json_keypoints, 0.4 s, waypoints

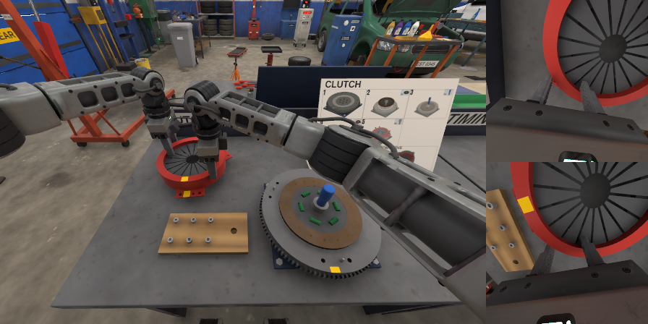R 473 89 75, -2 1 -100, 100 8 -2, 52. L 574 242 77, 2 0 -100, -100 -9 -2, 53. Base. Head 0 44. Camera 125 2 438, 72 0 -70, 0 -100 0
{"right": {"points": [476.1, 87.6, 195.3, 437.3, 85.9, 76.2, 509.0, 91.7, 74.4]}, "left": {"points": [571.9, 242.5, 197.3, 538.1, 239.1, 76.6, 610.4, 245.4, 78.0]}, "base": [0.0, 0.0, 0.000], "head": [0.000, 0.769]}

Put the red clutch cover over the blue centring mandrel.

{"right": {"points": [423.4, -34.8, 278.2, 391.4, -33.5, 158.0, 456.9, -36.2, 158.4]}, "left": {"points": [507.6, 121.5, 279.1, 475.3, 123.2, 158.9, 541.3, 120.4, 159.3]}, "base": [-0.1, -0.1, 0.000], "head": [0.002, 0.769]}
